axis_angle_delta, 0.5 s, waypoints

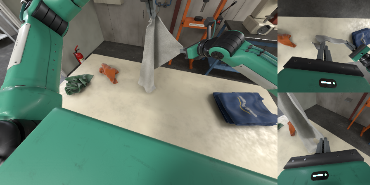R 659 -67 1209, 68 50 -54, 67 -71 19, 3. L 657 122 1350, 35 -20 -91, -23 -96 13, 4. Base. Head 17 54. Camera 126 21 1491, 55 17 -82, 30 -95 0

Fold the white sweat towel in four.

right position: -0.5 -1.7 3.5; rotation: -0.94 0.07 0.33 11.3; gripper: 0.3
left position: -0.4 -0.1 0.4; rotation: 0.47 -0.28 -0.84 16.1; gripper: 0.6
base: 0.0 0.0 0.0
